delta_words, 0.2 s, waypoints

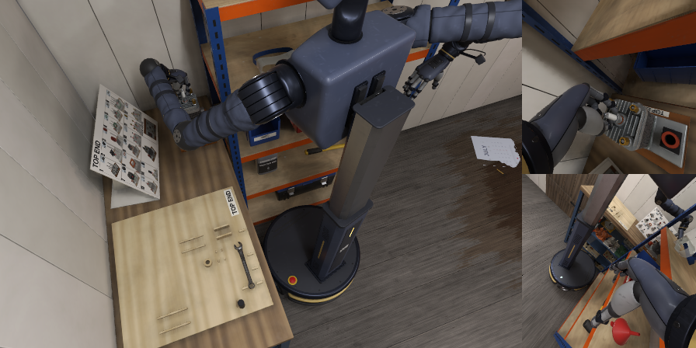R 580 893 949, 0 100 0, -88 0 -47, 96, tips 15 -12 123, 21 106 124, 4 106 125, -13 107 122, -28 104 102. L -351 930 1020, -1 100 1, -42 0 -91, 0, tips 4 -35 124, 27 -55 125, 7 -45 70, -10 -40 63, -21 -41 56. Base. Camera 1135, -3 83 55, 100 4 0

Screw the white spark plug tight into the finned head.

R right 0i500500500m500500500r500500500 L up 1 open 9t510506500i490494500m500500499r500500500l500500500 B500500500
